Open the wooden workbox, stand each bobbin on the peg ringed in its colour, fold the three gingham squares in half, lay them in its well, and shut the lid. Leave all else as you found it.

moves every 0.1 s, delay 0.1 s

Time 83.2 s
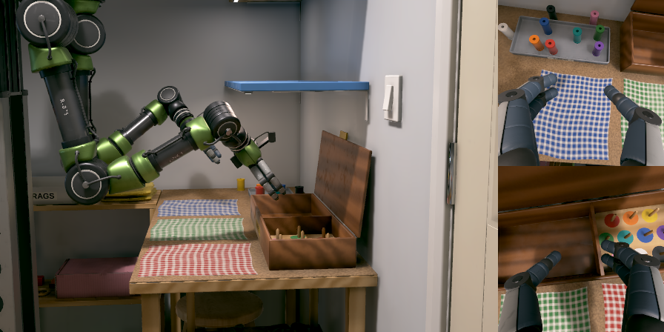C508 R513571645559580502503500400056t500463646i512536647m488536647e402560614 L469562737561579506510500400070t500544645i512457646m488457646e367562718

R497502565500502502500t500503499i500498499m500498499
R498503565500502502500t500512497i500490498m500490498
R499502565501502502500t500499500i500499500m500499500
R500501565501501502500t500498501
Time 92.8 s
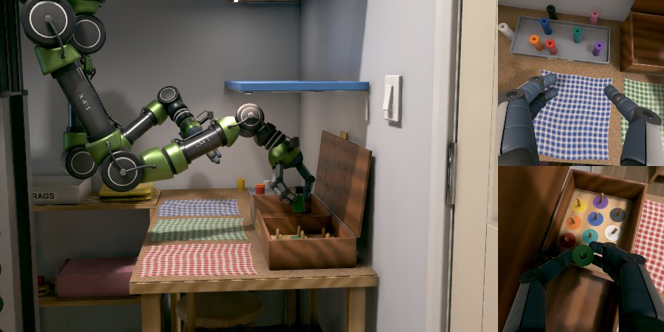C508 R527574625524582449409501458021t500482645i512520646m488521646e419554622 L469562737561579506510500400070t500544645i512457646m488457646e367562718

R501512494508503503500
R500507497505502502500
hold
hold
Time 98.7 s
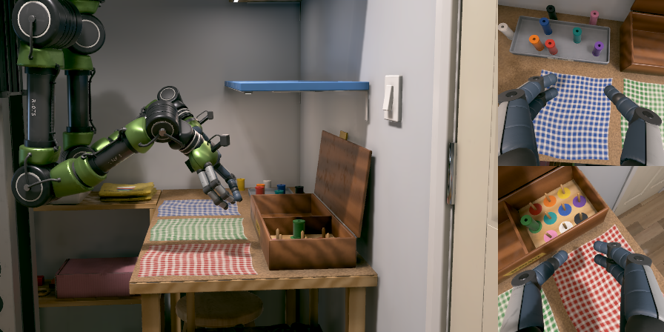C508 R483568599557580481468501405038t500471646i512527646m488527647e371561614 L469562737561579506510500400070t500544645i512457646m488457646e367562718

R458495469500479499500
R457496468499479499500
R456497467499479499500
R461498470499481500500
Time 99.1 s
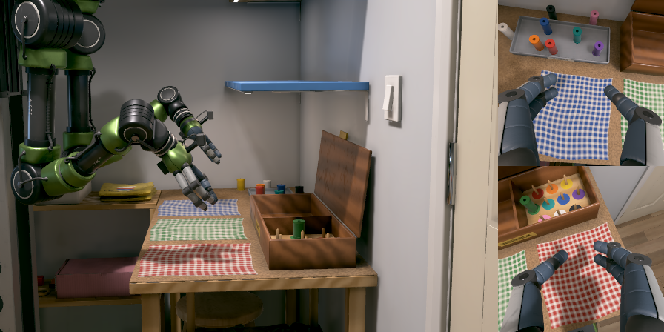C508 R471567589562579495490501401038t500471646i512527646m488527647e371561619 L469562737561579506510500400070t500544645i512457646m488457646e367562718

R472499479499487500500
hold
hold
R498500498500499501500
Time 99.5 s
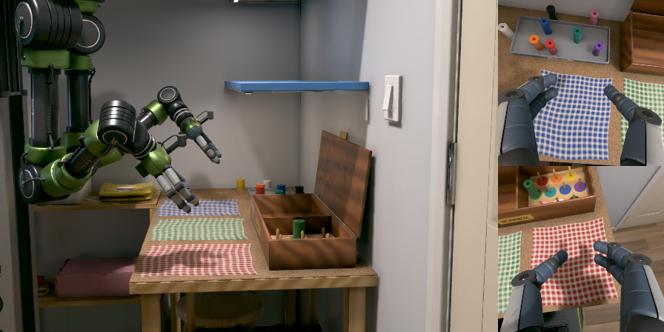C508 R464567584562578501501500400038t500471646i512527646m488527647e374561619 L469562737561579506510500400070t500544645i512457646m488457646e367562718

hold
hold
hold
B500499500
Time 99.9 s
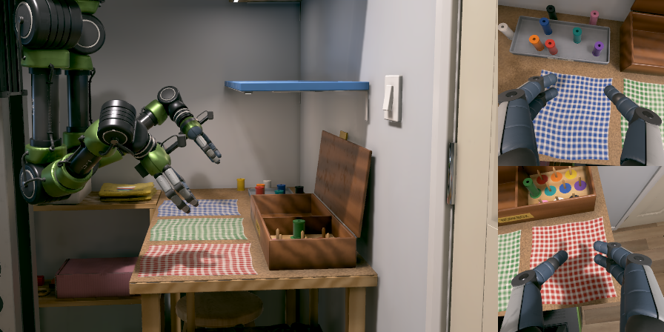C508 R464567584561579501502501400038t500471646i512527646m488527647e374561619 L469562737561579506510500400070t500544645i512457646m488457646e367562718

B503491499
B508478499
B514462498
B518452497
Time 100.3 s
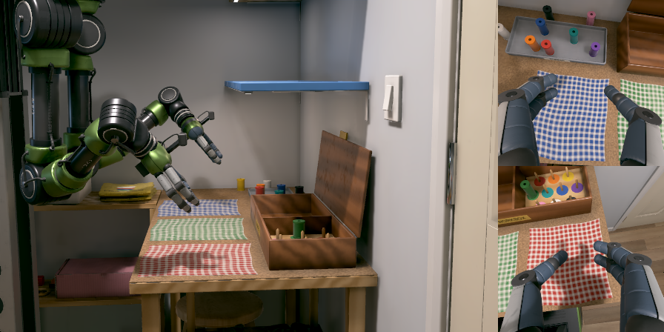C508 R466566580562579501501500400038t500471646i512527646m488527647e376561615 L471562733561579505510499400070t500544645i512457646m488457646e369562715

B520448497
B518452497
B514461498
B509476498
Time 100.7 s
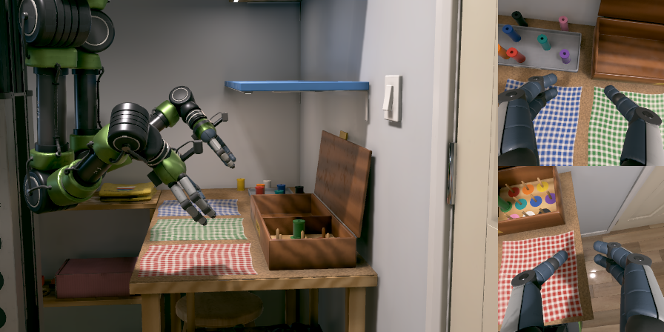C508 R476568557561579501500501400038t500471646i512527646m488527647e385561596 L483562710561579506509501400070t500544645i512457646m488457646e378562695

hold
hold
hold
hold
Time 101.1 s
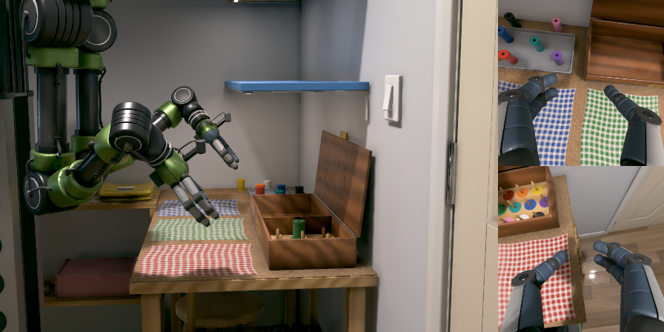C508 R476566555562579500500500400038t500471646i512527646m488527647e387561590 L484562708561579505509500400070t500544645i512457646m488457646e381562689

hold
hold
hold
hold
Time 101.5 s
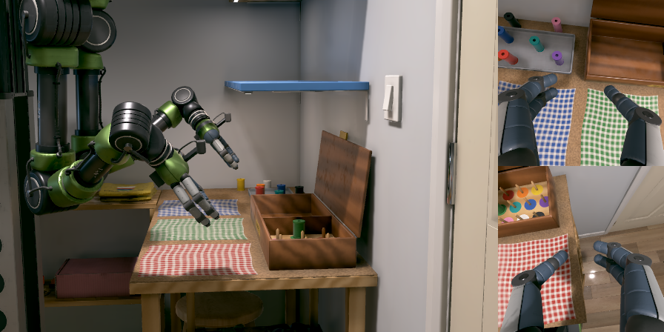C508 R477567554561579501500501400038t500471646i512527646m488527647e388561590 L484562707561579505508500400070t500544645i512457646m488457646e381562689

hold
hold
hold
hold
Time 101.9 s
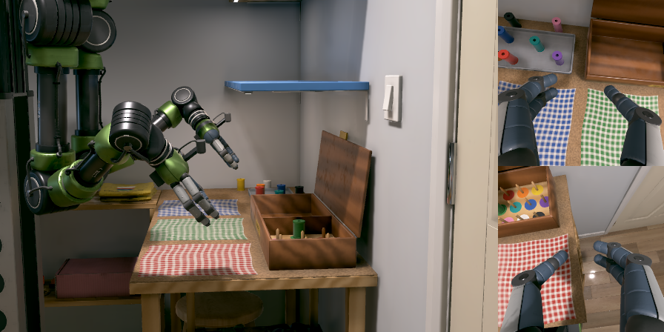C508 R477567554561579501500501400038t500471646i512527646m488527647e388561590 L484562707561579505508500400070t500544645i512457646m488457646e382562689

L502501510500497500500t500493500i500507500m500507500
L504503521500493500500t500499500i500501500m500501500
L509505537500488501500t500492500i500506500m500506500
L512507548499484501500t500497500i500503500m500503500
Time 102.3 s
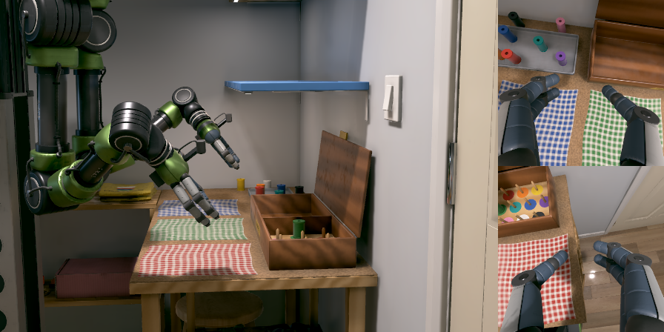C508 R477567554561579501500501400038t500471646i512527646m488527647e388561590 L485563710561579508512500401063t500541645i512460647m488460647e382562690

L514509555499481502500t500495500i500505500m500505500
L515510557499480502500t500495500i500505500m500505500
L515511555500479502500i500505500m500505500
L515512553500479502500t500493498i500506499m500506499
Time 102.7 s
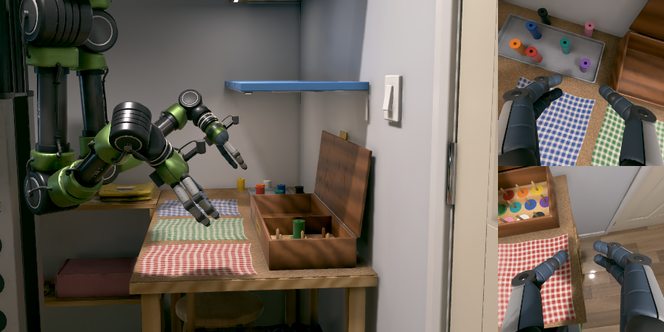C508 R477567554561579501500501400038t500471646i512527646m488527647e388561590 L490566729556581519533499406051t500534646i512466647m488466647e389562693

L514512550500479502500t500483496i500513498m500513498
L514513546500479502500t500496500i500503500m500503500
L515513543499480502500t500505502i500498501m500498501
L515514541498480502500t500509502
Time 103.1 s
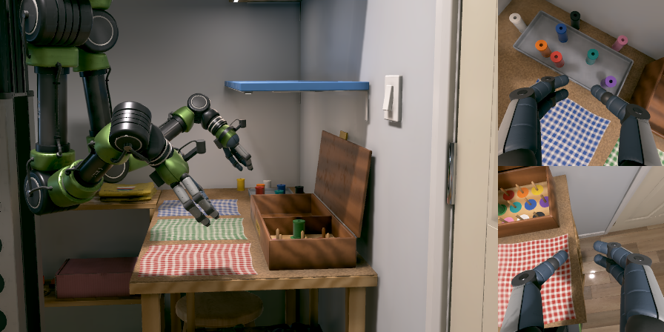C508 R477567554561579501500501400038t500471646i512527646m488527647e388561590 L494570743549582529551500414034t500525644i512473646m488473646e393562696

L516514538498480502500
L515514536498479503500i500498500m500498500
L515515533497480503500
L515515530497480503500
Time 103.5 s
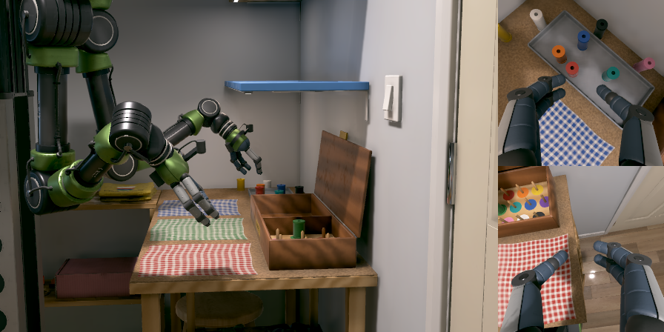C508 R477567554561579501500501400038t500471646i512527646m488527647e388561590 L499575755540584537568500427046t500532645i512469647m488469647e399561700

L513514524497483503500
L510511518498486502500
L506506511
L502503505
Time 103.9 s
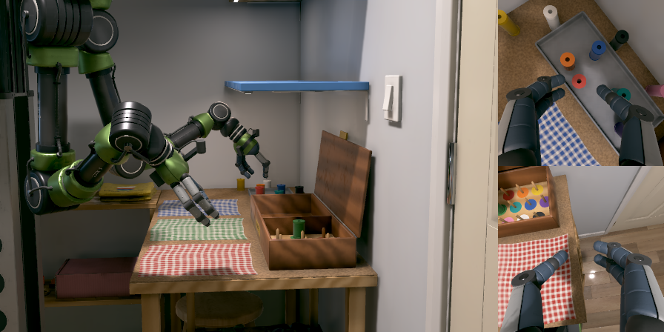C508 R477567554561579501500501400038t500471646i512527646m488527647e388561590 L503579763530586540580500440047t500532645i512468647m488468647e404560704

hold
hold
hold
L500504500
L500508501
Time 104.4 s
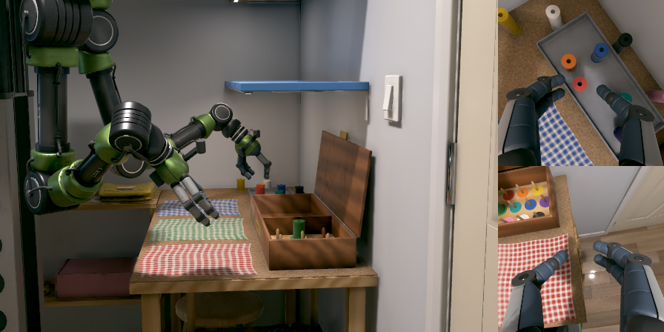C508 R477567554561579501500501400038t500471646i512527646m488527647e388561590 L503580764529586541582500442047t500532645i512468647m488468647e405559705

L501515502500499501500
L502520503
L502524503
L503525503
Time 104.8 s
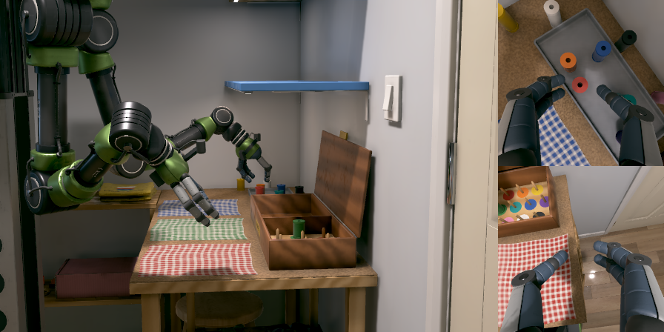C508 R477567554561579501500501400038t500471646i512527646m488527647e388561590 L503584764528587541582500443047t500532645i512468647m488468647e405560704

L502522502
L501518502
L500511501
hold
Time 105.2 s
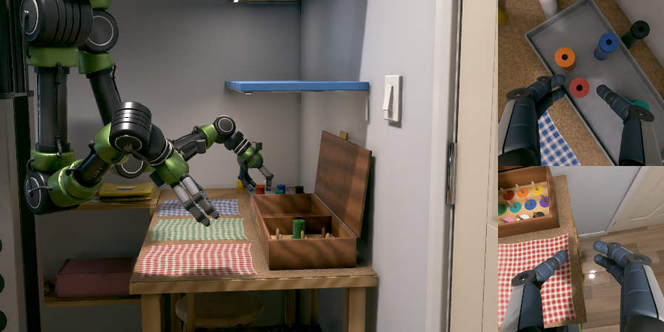C508 R477567554561579501500501400038t500471646i512527646m488527647e388561590 L504591765528587541582501443047t500532645i512468647m488468647e405560704

hold
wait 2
Lt500495500i500505500m500505500
hold
Lt500495500i500505500m500505500
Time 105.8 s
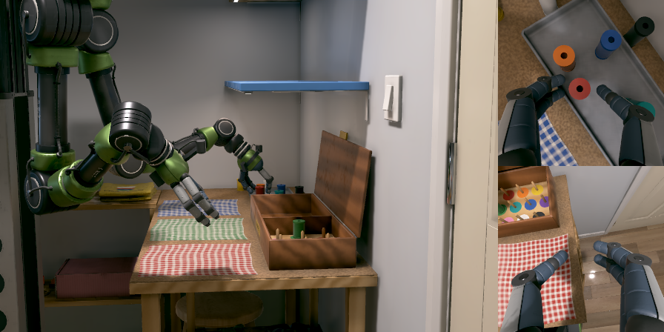C508 R477567554561579501500501400038t500471646i512527646m488527647e388561590 L505592765528587541582500443045t500532645i512469647m488469647e404560704

Lt500495500i500505500m500505500
Lt500495500i500505500m500505500
Lt500495500i500505500m500505500
Lt500495500i500505500m500505500
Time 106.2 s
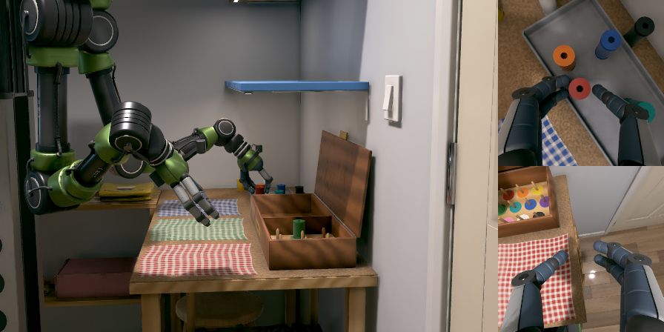C508 R477567554561579501500501400038t500471646i512527646m488527647e388561590 L505592765528587541582500443030t500524645i512476647m488476647e404560704

Lt500495500i500505500m500505500
Lt500495500i500505500m500505500
Lt500499500i500501500m500501500
Lt500496499i500503499m500503499
Lt500492497i500506498m500506498
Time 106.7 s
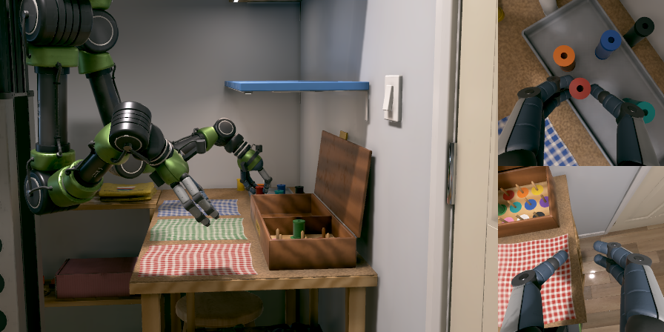C508 R477567554561579501500501400038t500471646i512527646m488527647e388561590 L505592765528587541582500443024t500521646i512480647m488480647e404560704

Lt500489496i500508497m500509497
Li500508497
Lt500489496i500509497m500510497
hold
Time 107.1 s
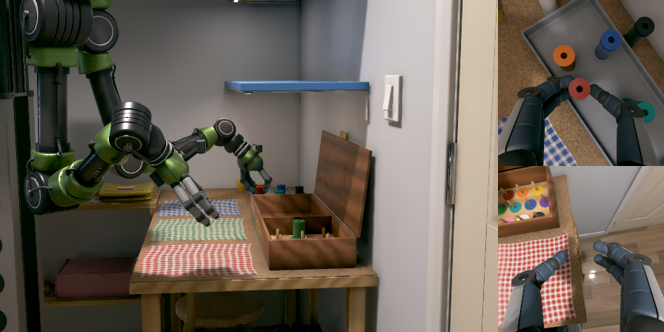C508 R477567554561579501500501400038t500471646i512527646m488527647e388561590 L505592765528587541582500443021t500519645i512481646m488480647e404560704

hold
L498488500
L498476499
L498464499501501499500
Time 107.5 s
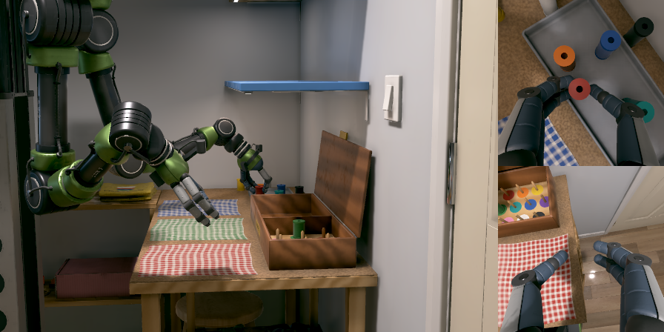C508 R477567554561579501500501400038t500471646i512527646m488527647e388561590 L504591765528587541582500443021t500519645i512481646m488480647e404560704

L499459497501503499500
L504462487502506498500
L510468474503509497500
L517476457504512496500
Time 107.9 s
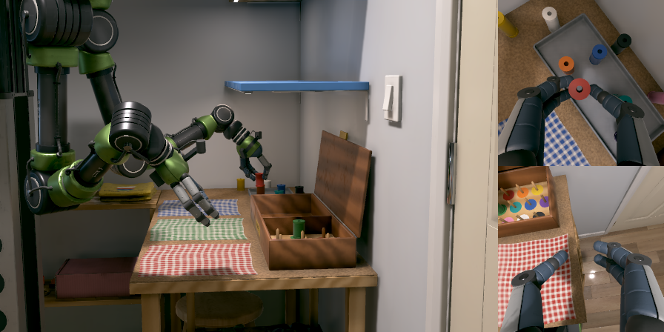C508 R477567554561579501500501400038t500471646i512527646m488527647e388561590 L505580763531586541580500440021t500519645i512481646m488480647e406559705

L522481444505513495500
L524486435505514495500
L524490431505513495500
L521493432503513496500
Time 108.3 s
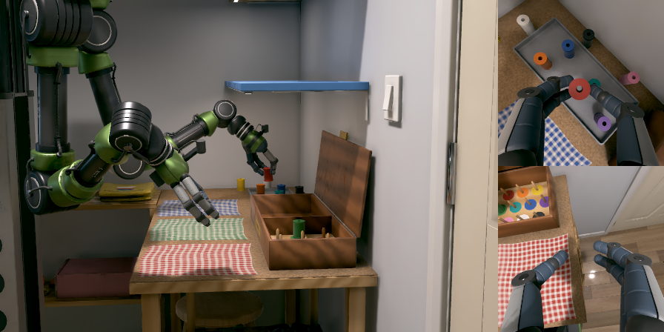C508 R477567554561579501500501400038t500471646i512527646m488527647e388561590 L512574747540582541571500430021t500519645i512481646m488480647e405560702

L518496435502512497500
L515497438501511498500
L513498439500510499500
L512498440500509499500
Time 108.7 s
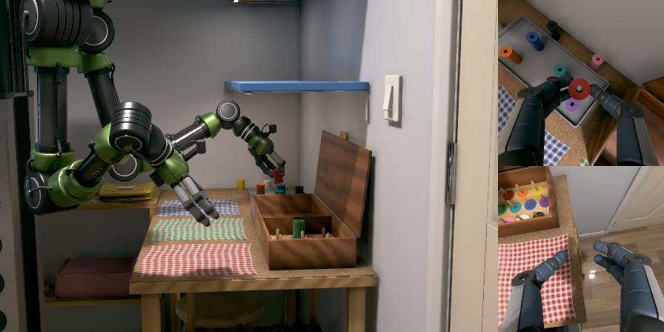C508 R477567554561579501500501400038t500471646i512527646m488527647e388561590 L518573727547580538562500422021t500519645i512481646m488480647e404560697

L511498440500509499500
L511499439500509499500
L510499439500509500500
L510499439500510500500
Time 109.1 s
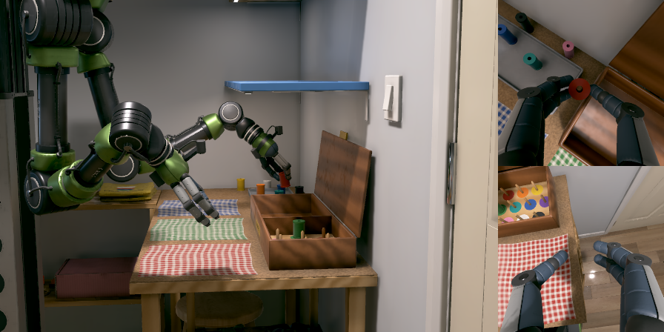C508 R477567554561579501500501400038t500471646i512527646m488527647e388561590 L523572706552579533553500415021t500519645i512481646m488480647e405560694

L510499439500510500500
L509499439500510499500
L509499438500509499500
L509498438499509499500
